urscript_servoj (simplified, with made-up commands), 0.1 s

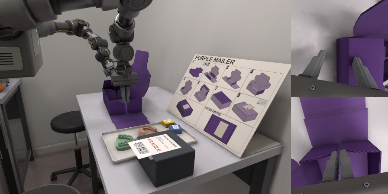R joints 105 14 -122 113 -59 3 95, 461 -127 70, 2 -1 -100, -100 0 -2, 6. L joints 96 44 -120 119 -24 -13 -38, 510 143 83, 30 -57 -77, -28 -82 50, 57. Torso joints 706. Base. Camera 221 -893 330, 39 87 -29, 92 -40 0
right: servoj([1.8331, 0.2474, -2.1242, 1.9640, -1.0379, 0.0448, 1.6632])
right: rq_move(240)
left: servoj([1.6673, 0.7690, -2.1014, 2.0701, -0.4230, -0.2201, -0.6576])
left: rq_move(124)
set_torso([0.706])
set_base([0.000, 0.000, 0.0000])

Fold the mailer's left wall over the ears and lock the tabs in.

right: servoj([1.8263, 0.2529, -2.1272, 1.9567, -1.0307, 0.0451, 1.6523])
right: rq_move(234)
left: servoj([1.6695, 0.6576, -2.0869, 2.1056, -0.4243, -0.3934, -0.5923])
set_torso([0.701])
set_base([0.000, 0.000, -0.0001])
